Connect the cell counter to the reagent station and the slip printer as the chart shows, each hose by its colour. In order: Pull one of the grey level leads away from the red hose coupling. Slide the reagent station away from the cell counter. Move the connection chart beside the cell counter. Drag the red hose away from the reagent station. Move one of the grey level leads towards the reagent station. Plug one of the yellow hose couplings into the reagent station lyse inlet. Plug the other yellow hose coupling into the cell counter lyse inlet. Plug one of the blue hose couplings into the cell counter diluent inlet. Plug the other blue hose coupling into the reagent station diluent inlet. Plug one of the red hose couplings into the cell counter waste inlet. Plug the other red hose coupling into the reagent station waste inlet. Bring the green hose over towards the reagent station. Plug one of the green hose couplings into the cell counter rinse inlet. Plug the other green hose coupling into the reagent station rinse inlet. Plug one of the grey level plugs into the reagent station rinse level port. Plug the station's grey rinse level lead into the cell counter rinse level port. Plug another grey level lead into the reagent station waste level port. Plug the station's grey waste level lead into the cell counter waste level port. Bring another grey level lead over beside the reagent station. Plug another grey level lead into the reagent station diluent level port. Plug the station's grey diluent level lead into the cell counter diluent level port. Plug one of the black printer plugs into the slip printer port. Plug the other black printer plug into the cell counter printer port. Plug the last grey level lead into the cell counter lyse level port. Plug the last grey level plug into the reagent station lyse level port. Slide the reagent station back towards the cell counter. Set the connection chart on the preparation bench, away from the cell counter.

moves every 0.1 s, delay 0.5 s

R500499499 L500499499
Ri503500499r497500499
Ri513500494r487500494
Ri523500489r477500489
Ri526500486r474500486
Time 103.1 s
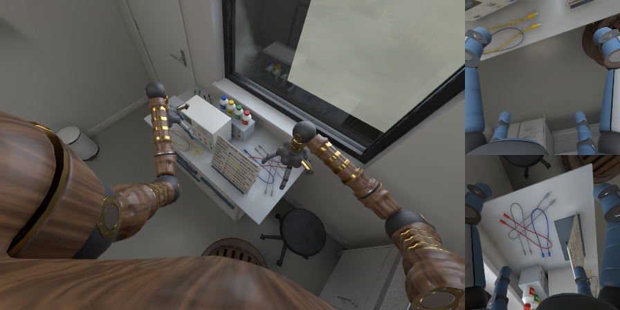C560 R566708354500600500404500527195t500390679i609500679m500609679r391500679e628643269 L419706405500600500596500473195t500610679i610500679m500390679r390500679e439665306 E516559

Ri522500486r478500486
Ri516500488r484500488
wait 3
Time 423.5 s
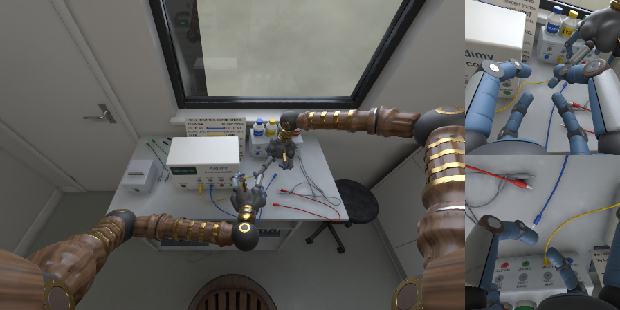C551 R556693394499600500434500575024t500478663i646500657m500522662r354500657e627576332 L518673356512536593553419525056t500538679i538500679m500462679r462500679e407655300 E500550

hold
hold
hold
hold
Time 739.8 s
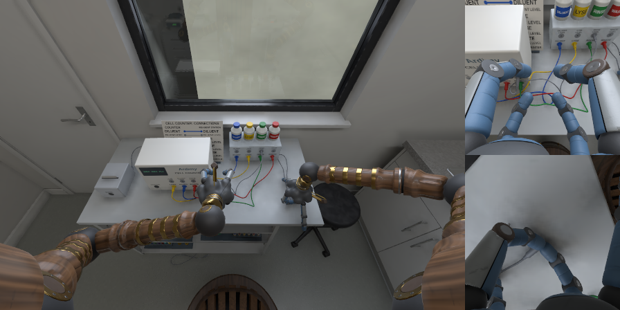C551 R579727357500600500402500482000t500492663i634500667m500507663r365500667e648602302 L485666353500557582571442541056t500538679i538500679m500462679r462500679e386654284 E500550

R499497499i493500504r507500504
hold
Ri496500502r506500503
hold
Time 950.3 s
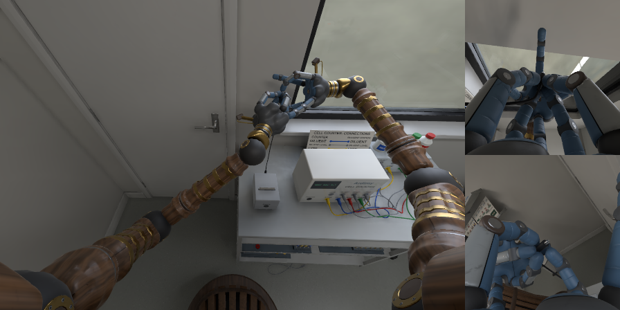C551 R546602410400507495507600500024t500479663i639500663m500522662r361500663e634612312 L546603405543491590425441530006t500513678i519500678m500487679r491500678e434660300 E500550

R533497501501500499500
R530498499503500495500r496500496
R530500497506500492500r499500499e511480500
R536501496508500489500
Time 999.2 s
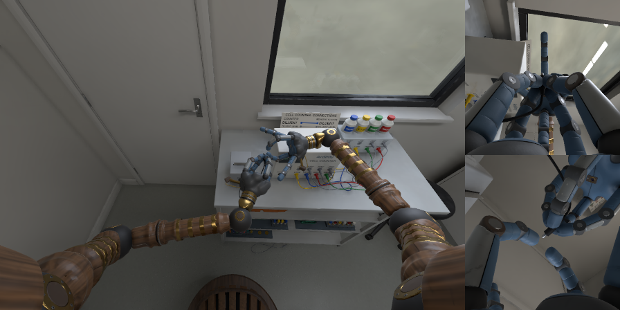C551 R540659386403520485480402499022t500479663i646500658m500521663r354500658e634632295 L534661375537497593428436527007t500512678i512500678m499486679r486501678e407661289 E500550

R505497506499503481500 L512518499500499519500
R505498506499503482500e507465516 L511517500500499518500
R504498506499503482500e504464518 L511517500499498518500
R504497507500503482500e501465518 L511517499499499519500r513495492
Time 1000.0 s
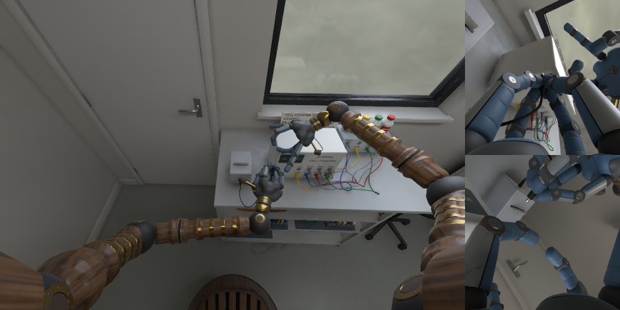C551 R549659393426566488433426505022t500479663i646500657m500521663r354500658e644603306 L546681376527514595471407522007t500512678i513500678m499486679r486501678e425663294 E500550

R503498507501504482500e487467522 L511516500498500519500
R503499507501504482500 L511517500498501519500
R503498507501504482500 L511517500498501518500
R504499508502504482500 L511518500498501518500
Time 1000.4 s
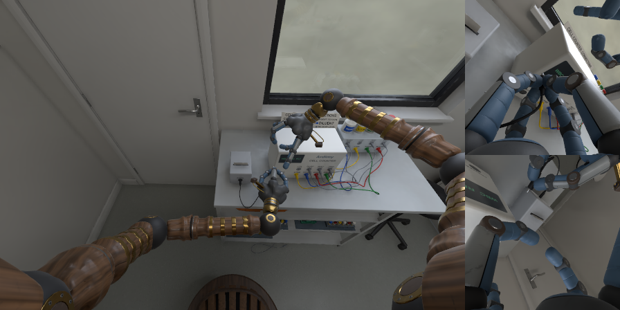C551 R551659396446584492416447510022t500479663i646500657m500521663r354500658e643588314 L551689376521522595499403523007t500512678i513500678m499485679r486501678e434662299 E500550

R504499510502504482500 L511518500497502519500t499490494i490500494m499517490r513494493
R508501515502504485500e476481520 L512519501497502518500
R514502523502503489500e478490519 L513520501497502518500
R519507530501502493500e481501515 L513523502496502518500
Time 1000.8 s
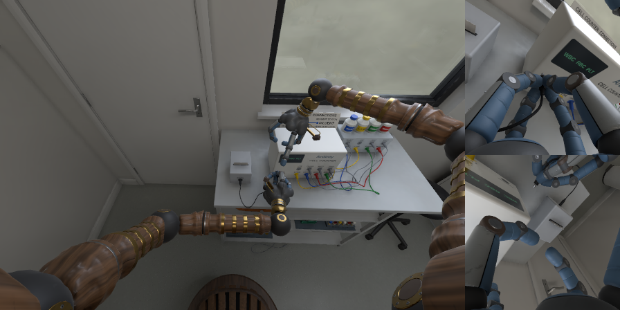C551 R554659400469595495406471515022t500479663i646500657m500521663r354500658e637574322 L556697377514530594526407525007t500512678i513500678m499486679r486501678e445659303 E500550

R522516533 L513526504496502518500
R517521526 L511526507497502515500
R507523512 L505522510498502508500
R499518501 L500515508498501502500
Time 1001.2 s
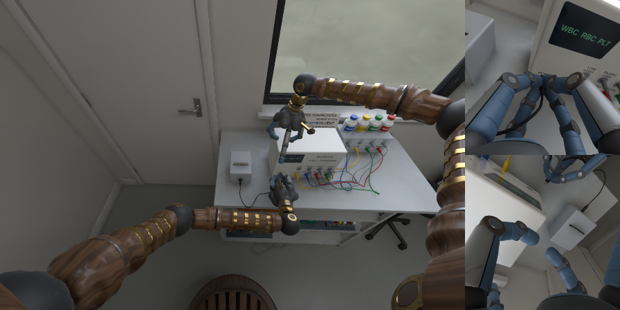C551 R559660406492600499402493520022t500479663i646500657m500521663r354500658e629566330 L562706378507536593552419528007t500512678i513500678m500485679r486500678e458655306 E500550

R497507497 L498506504
hold
hold
hold
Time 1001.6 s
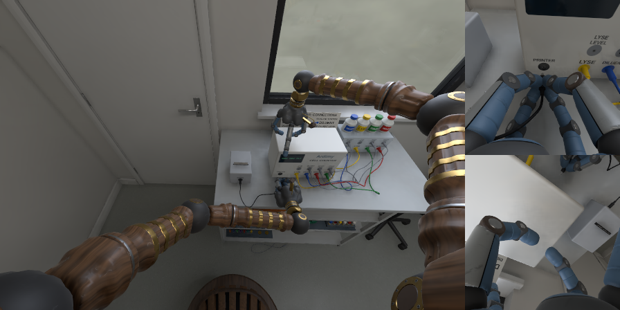C551 R566667419496600498402497522022t500479663i646500657m500521663r354500658e622571333 L567717380499541591570435529007t500512678i513500678m500485679r486500678e470651306 E500550

L499499499
L499498500
L499496503502499500500t499491495i491500496
L499495507504499500500
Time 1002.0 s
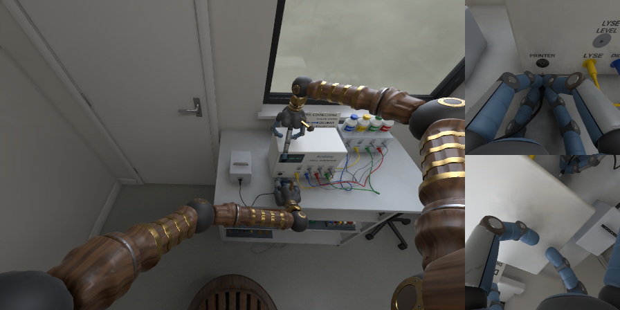C551 R566670419497600499402497522022t500479663i646500657m500521663r354500658e623573334 L567720382500542591571436530007t500512678i513500678m500485679r486500678e471651307 E500550

L500496508503499500500
L499498507
hold
hold
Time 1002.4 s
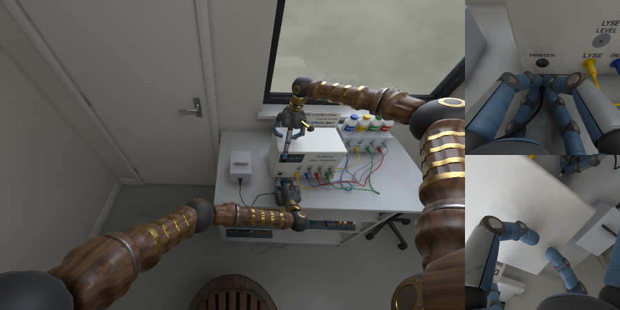C551 R566671419497600499402497522022t500479663i646500657m500521663r354500658e623573333 L567720383500542591571436530007t500512678i513500678m500485679r486500678e471650307 E500550

L499498499
hold
hold
hold
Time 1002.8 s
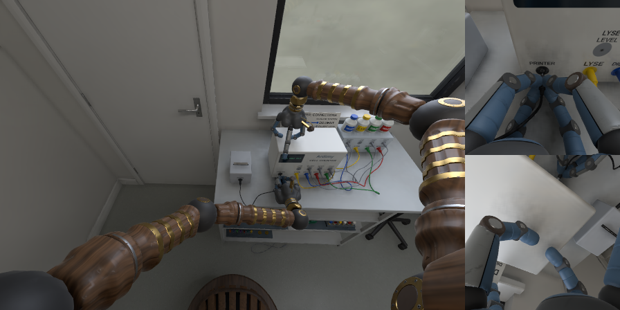C551 R566670419497600499402497522022t500479663i646500657m500521663r354500658e623573333 L567719386498539592571435529007t500512678i513500678m500485679r486500678e473649307 E500550

L498499501
L498498503
L498498504
L499499503
L499500503
hold
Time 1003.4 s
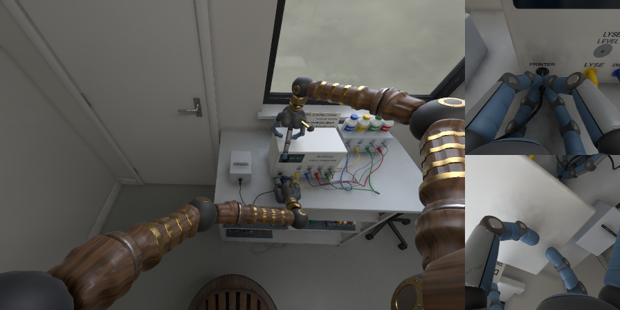C551 R566670419497600499402497522022t500479663i646500657m500521663r354500658e623573333 L567719386498539592571435529007t500512678i513500678m500485679r486500678e473649307 E500550

hold
R499505499501500500500e497503502 L499499503t499489493i487499492m498524485r517494490
R499511499502500500500e497505502 L499499504t499482488i476499483m498533476r526494482
R499511499 L499499505t499479486i472499480m498538472r531495478
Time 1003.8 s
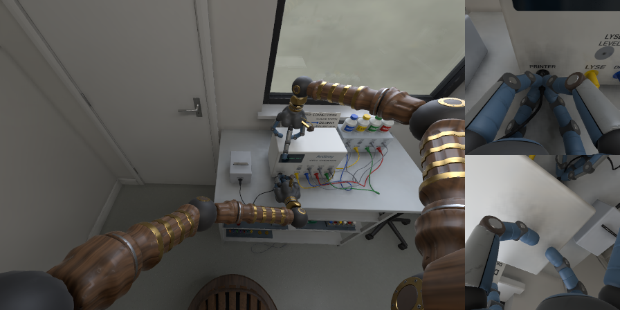C551 R566670419497600499402497522022t500479663i646500657m500521663r354500658e623573334 L567719388498539592571435529007t500512678i513500678m500485679r486500678e474649308 E500550

R499507499 L499499506t499480486m499538471
R499510499 L498500506t499480486i473500481m499536473r531495478
R498512500t500498502 L498500507t499480486
R498514500t500502500i496500504m500494497r504500503 Lt499480487
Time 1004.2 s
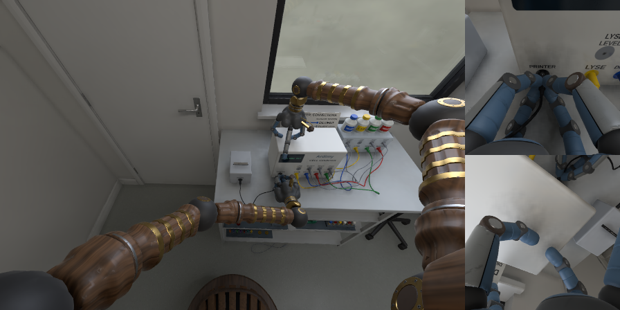C551 R566673419497600500402497522022t500479663i646500657m500521663r354500658e623574334 L567720388498539592571435529006t500511678i512500678m500485679r486500678e474649308 E500550

R499516499t500506498i493500506m500487493r507500506 Lt498481487
R500516499t500510495i493500506m500482488r508500506 Lt498481487
Rt500506499i492500506m500487492r508500506 Lt498481487
R496511499t500502502i492500506m500495498r508500506 Lt498481487m499537473
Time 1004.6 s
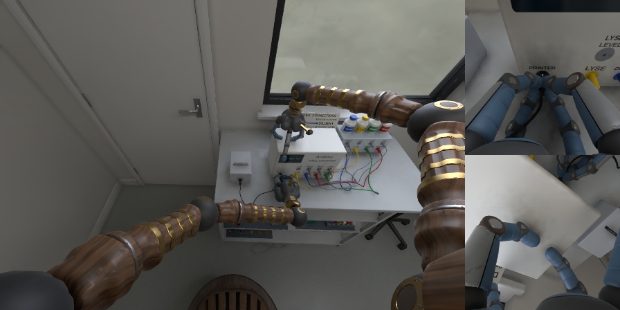C551 R567675420497600501402497521018t500482659i646500657m500520660r354500658e622575335 L567720390498539592571435529005t500510677i511499677m499485679r486499677e475649309 E500550

Rt500487511i507500494m500515511r492500493 Lt498481487r532495477
Rt500485513r490500492 Lt498477484i469500476m499543464r536495472
Rt500483514 L499499507t498475482i465500473m499546461r539495469
Rt500483514m500514510 L499500509t498475481i465500472m499547459r540495467
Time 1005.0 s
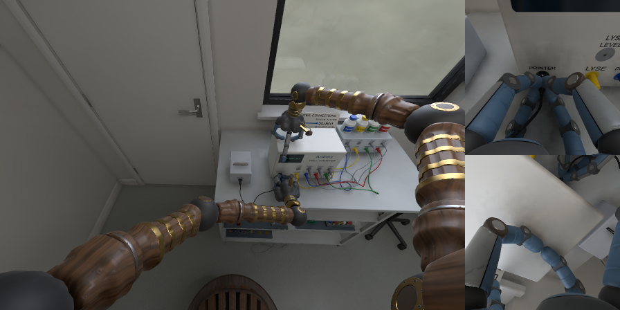C550 R568676421498600501402498522000t500490652i640500663m500506652r361500663e622576336 L567720390498539592571435529005t500510677i511499677m499485679r486499678e475649309 E500550

Rt500483514m500514510 L498500511t498475481m499545462
Rt500482515m500515511 L497500513t498475481
Rt500481516m500516512 L497500516t500474481i462501468m501544465r540501468
Rt500480516m500517512 L497500517
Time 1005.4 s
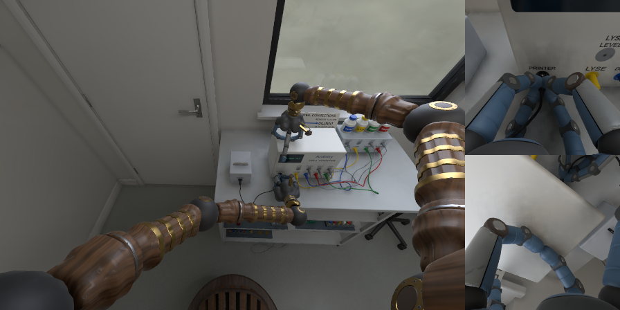C550 R567676421498600501402498522004t500486655i643500660m500511655r357500660e622576336 L567720391499539592571435529005t500510677i511499677m499485679r486499677e475649309 E500550

Rt500479517m500518513
Rt500478517m500518512
Rt500478518m500518513
Rt500477517m500518512
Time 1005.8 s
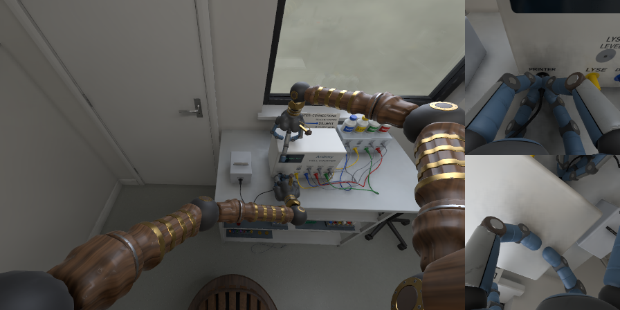C550 R567675421497600502402497522011t500484656i645500658m500515657r355500658e622576336 L567720392499539592571435528004t500509676i511499677m500485679r486499677e476648310 E500550

Rt500476517m500518512
Rt500475517
Rt500475517
Rt500474517m500517511 L497500510
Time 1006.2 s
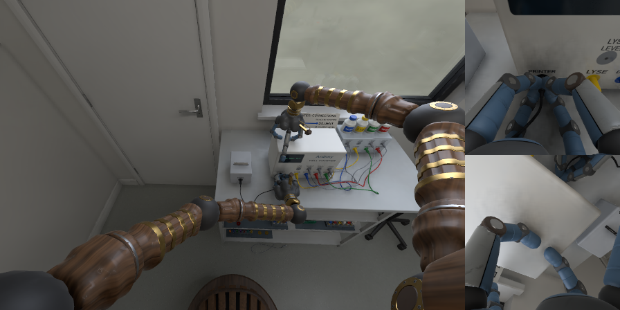C550 R566675422497600502402497521016t500483659i645500658m500518660r355500658e622576337 L568720393499539592571435528004t500509676i510498676m499485679r486499677e476648310 E500550

Rt500474517m500516511 L497500507
Rt500473517m500516511 L497500504
L498500501
Rm500515511 L498500499
L498500497
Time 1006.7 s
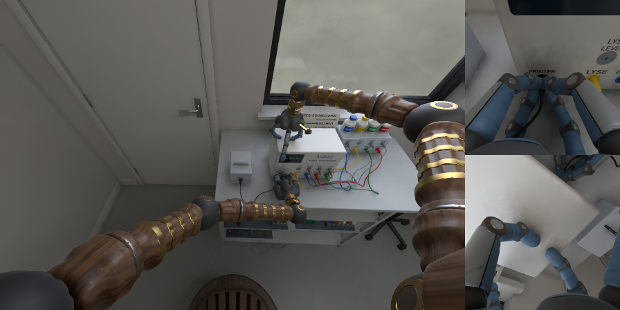C550 R566674422497600502402497521020t500481661i645500658m500521662r355500658e622576337 L568720393499539592571435528004t500509676i510498676m499485679r486499677e477648311 E500550

Rt500473516 L498500497
Rt500474515m500514511 L499500497
hold
hold
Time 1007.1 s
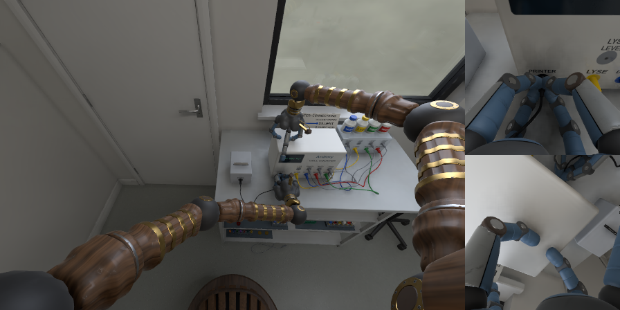C550 R566674421497600502402497522022t500481662i645500658m500522663r355500658e622575336 L568720392499539592570435528004t500509676i510499676m500485679r486500677e476648310 E500550

R502510499t500471514m500517510 Lt500486491i479500486m500524485r522500486
R500501499500500500500 Lt500499500i499500500m500501500r501500500
R498496499e500497500 Lt500501500i501500500m500499500r499500500
R499494498t500484508m499510504e501496499 Lt500501499i501500499m500499499r499500499
R500497497t500508494i498500501m499502500r501500502 Lt500502499i501500499m500499499r499500499
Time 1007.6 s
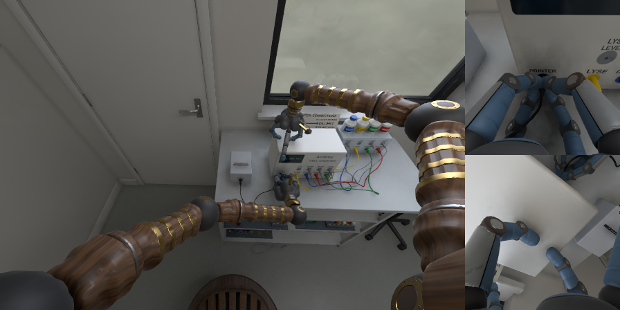C550 R566674421497600502402497522022t500480662i645500658m500521663r355500658e622575336 L567720392499539592570435528004t500510677i510499676m500486679r486500677e476648309 E500550

R500499497t500524484i493500506m500484491r506500505 Lt500502499i502500499m500498499r498500499
Rt500531477i492500506m500473483r508500506 Lt500510501i510500501m500491499r491500500
R499495497t500520485i492500506r510500508 L499497496t500517502i518501501m500486499r485500501
R504482492500503500500t500487507i506500495m500499498r492500493 L498495486t500520502i520501502m500483500r481500501
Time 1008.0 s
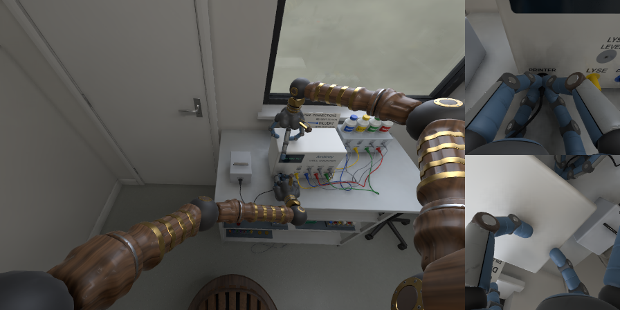C551 R565671420498600502402497521055t500461671i645500658m500536672r355500658e622572335 L567720390498539592571435529009t500512678i513499678m500483680r484500679e475648308 E500550

R511469486500507500500t500482511r488500490e515481490 L498494474t500516501i517501501m500486500r485500501
R519466476500512499500t500489508 L499490461i510500501
R526471467499515499500t500498501m500502501 L500486452
R529479462499517500500t500505496i496500503m500491494r499500499 L501478452
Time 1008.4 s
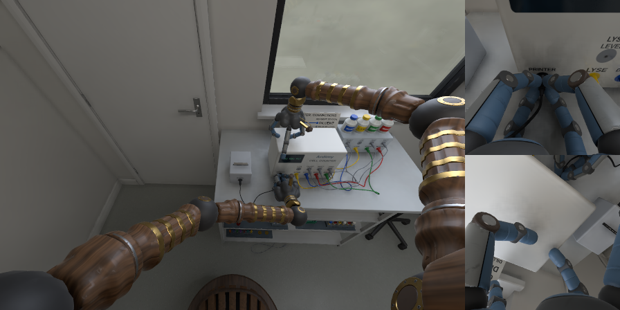C551 R565671419497600501402497521014t500485654i639500663m500519661r364500666e622572333 L567720389498539592571435529020t500518677i518499677m500479679r480500677e474649308 E500550

R530484461498518500500t500502500i500501500m500501500r497500497e529486471 L498470458
R529489460498518499500t500503499i499500500m500497499r498500498e527486470 L488464468e484504504
R528492459498519499500t500507497i496500504m500492495r500501500e526487468 L475462478
R527495458498519499500t500500501i502500499m500503502r496500496 L464464488
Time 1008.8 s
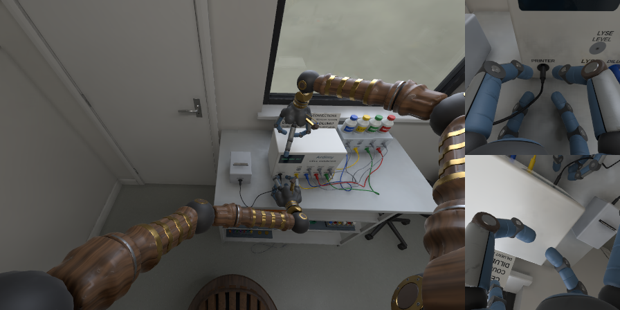C551 R572659412498600502406498534029t500473663i646500658m500522662r357500660e634563325 L567717376499539592570435529054t500537679i537500678m500463679r463500679e470653304 E500550

R527498457498519499500t500500502 L457468494
R525502458499518499500e522495466 L453473500
R523506459499518499500e518495469 L451477503
R521509461498519499500 L449479506
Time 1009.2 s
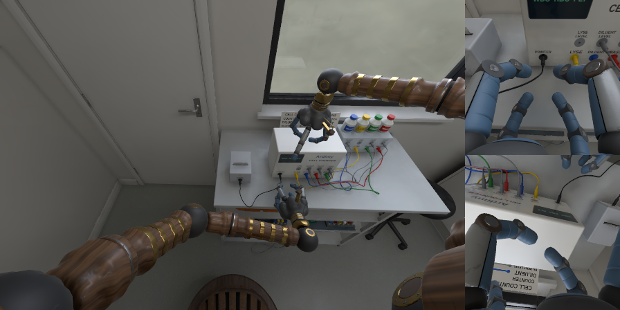C551 R585652396500600502419499558023t500476661i644500659m500519661r358500661e647555311 L563702360499539592571435528055t500537679i537500679m500462679r462500679e460655306 E500550

R518511462498519499500 L448481508500499500500
R516513463499519499500 L448483510499499499500
R516515463499518498500e511502475 L448484510498500499500
R514517463499518498500e510502476 L447485510498500499500
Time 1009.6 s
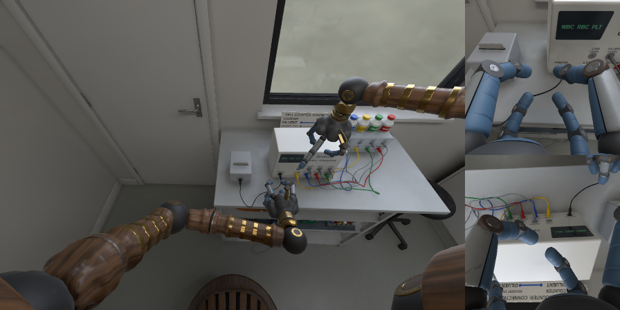C551 R597653378501600501439500579024t500477663i644500659m500521662r358500661e657551295 L546690358500539592570435528055t500537679i537500679m500462679r462500679e440655308 E500550

R513519464500519498500e509506477 L447486511498499498500
R511522466500519499500e509511477 L447488511497499498500
R510525467500518499500e507515480 L446489511497500498500
R507530467500517498500e506519483 L446490511496500498500
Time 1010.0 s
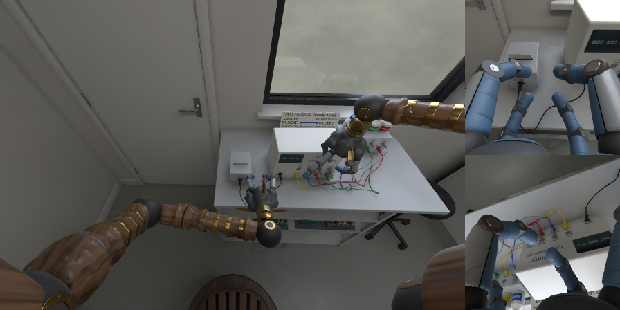C551 R606658361502600499465502593025t500477663i644500659m500522662r358500661e664552282 L524681361501540591570434529055t500537679i537500679m500462679r462500679e417650311 E500550

R505534468500517498500e506521484 L447491511496500498500
R502539469500517499500 L447492511497500498500
R500544471500515499500 L447494510497500498500
R497547474500514498500 L447495511496501497500e449465477
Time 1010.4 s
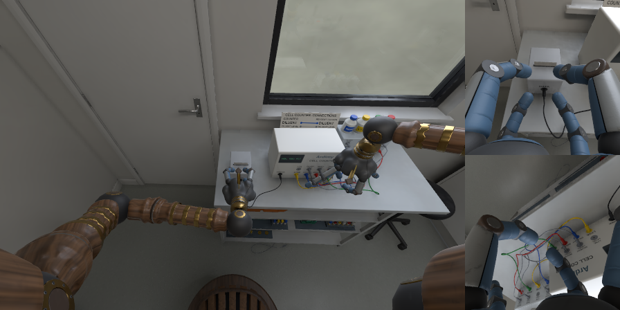C551 R612668347504600498492502600025t500477663i644500659m500522662r358500661e668556271 L501676366503544590568433531055t500537679i537500679m500462679r462500679e392641309 E500550

R494548478500515498500 L446496511496501497500e451464472
R491550481500515498500 L446497511497500497500e456462471
R491551483501514498500 L447497511497500497500e461461470
R490551485501513498500 L447498511497501498500e465461470
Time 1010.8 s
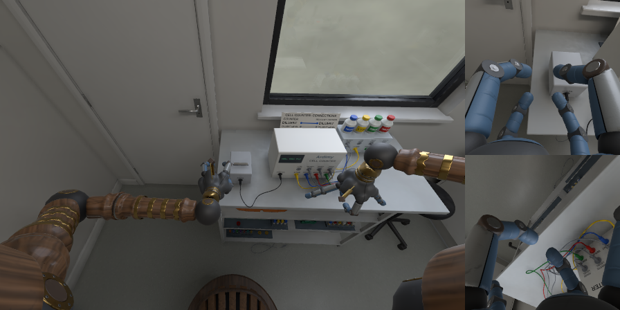C551 R615684333505600497519502598025t500477663i644500659m500522662r358500661e671568263 L479673371505548588566432533055t500537679i537500679m500462679r462500679e369627302 E500550

R489551487501511499500 L447499511497501498500e469462470
R488552491501506499500 L447499511497501498500e474462471
R487552494 L449498511498501498500
R485552497 L460498508
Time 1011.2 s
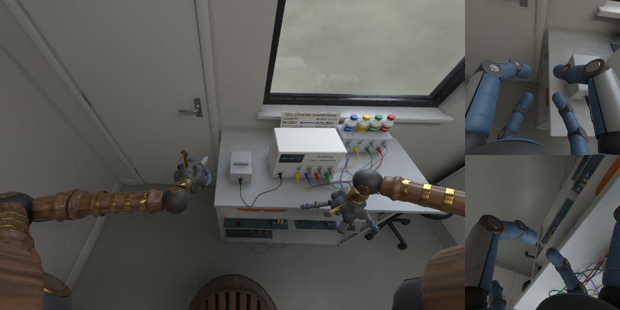C551 R613706324507600495540502592025t500477663i644500659m500522662r358500661e670587261 L456671376508552585563431536055t500537679i537500679m500462679r462500679e350611289 E500550

R484551499e481538512 L472499505499500499500
R483550501e479536514 L486499502
R482550502e477537513
R479550504e474538513
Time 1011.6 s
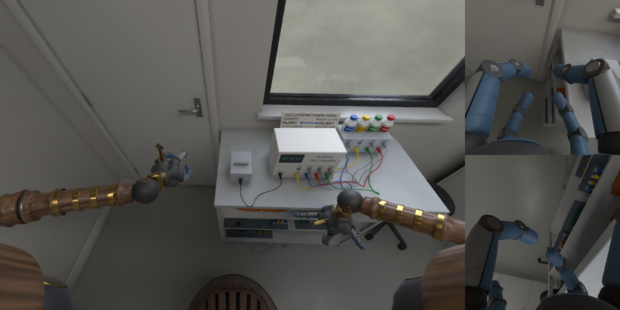C551 R608730320508600495552500585025t500477663i644500659m500522662r358500661e664607261 L433671381511556582561431539055t500537679i538500679m500462679r462500679e338594276 E500550

R477549505e471537514
R475546506 L500499499
R475544508
R477538507
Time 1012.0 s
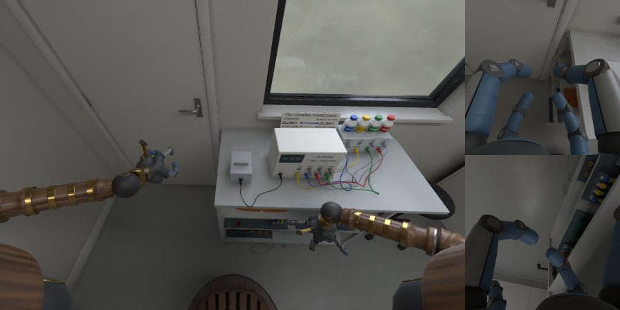C551 R601753320508600495552500585025t500477663i644500659m500522662r358500661e655623266 L423671383512556582560431539055t500537679i538500679m500462679r462500679e336589272 E500550

R483529505
R491515503
hold
hold
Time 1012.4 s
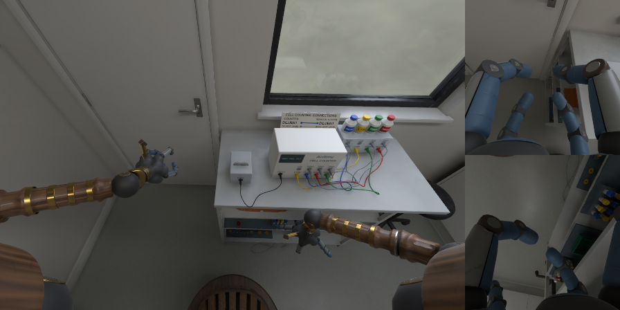C551 R591774322508600495552500585025t500477663i644500659m500522662r358500661e641639272 L423671383511556582560431539055t500537679i538500679m500462679r462500679e336589272 E500550

R501499499
hold
hold
R501499500
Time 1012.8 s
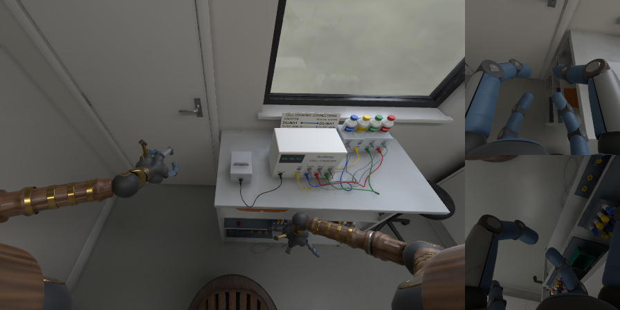C551 R585785324508600495552500586025t500477663i644500659m500522662r358500661e635645273 L423671383511556582560431539055t500537679i538500679m500462679r462500679e336589272 E500550

L502500500
R501500500
L501499499
hold
hold
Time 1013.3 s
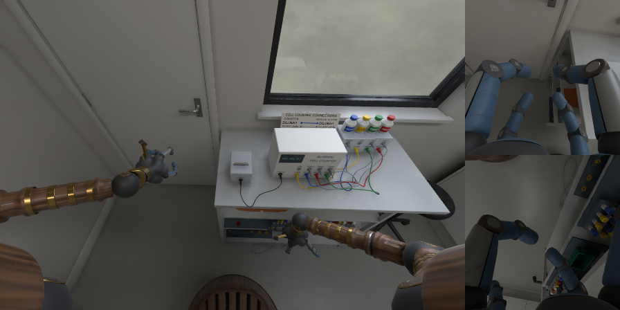C551 R585785324508600495552500586025t500477663i644500659m500522662r358500661e635645273 L423671383511556582560431539055t500537679i538500679m500462679r462500679e336589272 E500550

L500500499
R501502499 L500502499
R501506499e500505504 L500505499e501507501
R500510499e501510504 L501509499e500511502
R500512499e500514502 L501512499e500514502
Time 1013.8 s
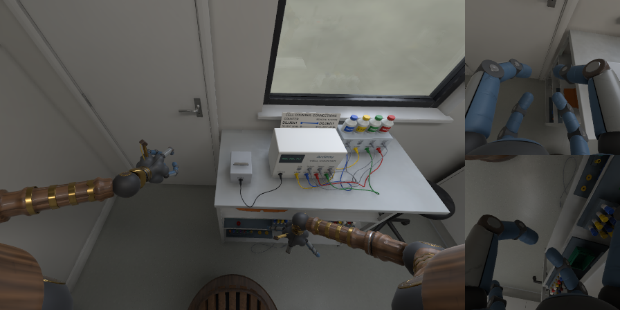C551 R585785325508600495552500586025t500477663i644500659m500522662r358500661e635645273 L424671383511556582560431539055t500537679i538500679m500462679r462500679e336589272 E500550

R500514499e500516501 L500514499e501516502
R500518500e499519501 L500518498e501519502
R500521500e498521502 L500521498e501522502
R500523499e497522502 L501523499e501524502
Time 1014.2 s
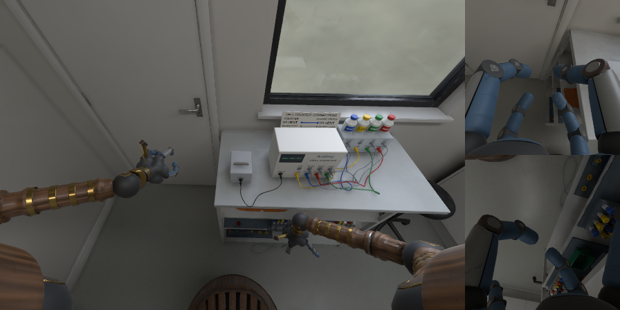C551 R585785325508600496552500586025t500477663i644500659m500522662r358500661e635645274 L424671383511556582560431539055t500537679i538500679m500462679r462500679e336590272 E500550

R500525499e496523501 L501524499e502525502
R500522499e498522501 L500521499e501522502
R500520500e499521501 L500519499e500520502
R501519499e499521501 L500519499e501520502
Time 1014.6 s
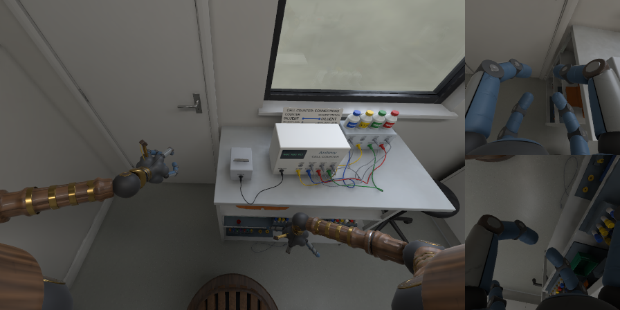C551 R585785325508600495552500586025t500477663i644500659m500522662r358500661e635645274 L423671383511556582560431539055t500537679i538500679m500462679r462500679e336590272 E500550

R501519499e499520501 L501519499e501520502
R500518500e499520501 L500518499e501519502
R500519500e499521501 L500519499e501519502
R500521499e499521501 L500520499e501520502
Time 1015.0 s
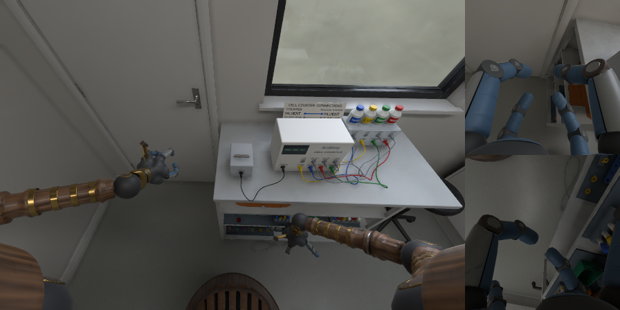C551 R585786325508600495552500586025t500477663i644500659m500522662r358500661e634645274 L423672383511556582560431539055t500537679i538500679m500462679r462500679e336591272 E500550

R500520499e499521501 L501519499e501520502
R500518499e500520501 L501518499e501520502
R500519500e499521501 L500519499e501521502
R500520500e499521501 L500519499e501520502
